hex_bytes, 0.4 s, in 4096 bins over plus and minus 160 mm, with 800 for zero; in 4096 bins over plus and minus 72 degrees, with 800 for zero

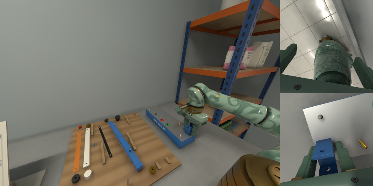R 257 353 387, 0 100 0, -44 0 90, 36. L -368 360 -223, 6 100 -5, 25 3 97, 110. Base. Head -46 20. Camera 423, 0 35 94, 100 0 0

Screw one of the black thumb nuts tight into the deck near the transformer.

809800745800800800ACB800800800800800800000800800800800800
